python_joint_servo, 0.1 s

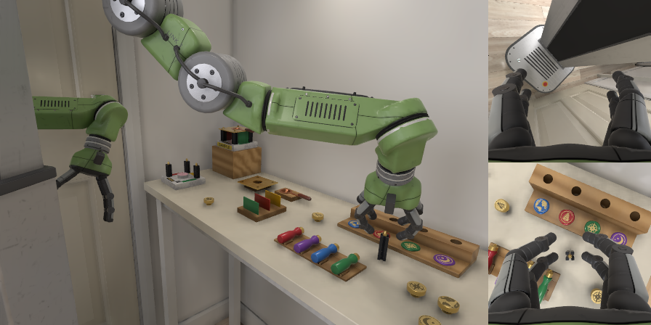R joints 86 8 25 52 59 -97 36, 235 -656 73, 50 -5 -87, -12 -99 0, 39, tips 18 -27 147, 18 28 147, -18 28 147, -18 -28 147. L joints -46 -26 17 95 149 140 135, 115 30 50, -53 2 -85, -65 64 41, 126, tips 18 74 147, 18 -74 147, -18 -74 147, -18 74 147. Torso joints 836. Base. Camera -425 -572 370, 91 31 -27, 32 -95 1
right.servo_j([1.504, 0.137, 0.435, 0.912, 1.036, -1.688, 0.629])
right.gripper.move(0.039)
right.move_thumb(0.018, -0.027, 0.147)
right.move_index(0.018, 0.028, 0.147)
right.move_middle(-0.018, 0.028, 0.147)
right.move_ring(-0.018, -0.028, 0.147)
left.servo_j([-0.801, -0.457, 0.305, 1.660, 2.595, 2.444, 2.358])
left.gripper.move(0.126)
left.move_thumb(0.018, 0.074, 0.147)
left.move_index(0.018, -0.074, 0.147)
left.move_middle(-0.018, -0.074, 0.147)
left.move_ring(-0.018, 0.074, 0.147)
torso.move(0.836)
base.move(0.000, 0.000, 0.000)

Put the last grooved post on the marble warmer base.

right.servo_j([1.503, 0.167, 0.387, 0.876, 1.013, -1.624, 0.574])
right.gripper.move(0.017)
right.move_thumb(0.018, -0.015, 0.147)
right.move_index(0.018, 0.015, 0.147)
right.move_middle(-0.018, 0.015, 0.147)
right.move_ring(-0.018, -0.016, 0.147)
left.servo_j([-0.800, -0.457, 0.305, 1.660, 2.595, 2.444, 2.357])
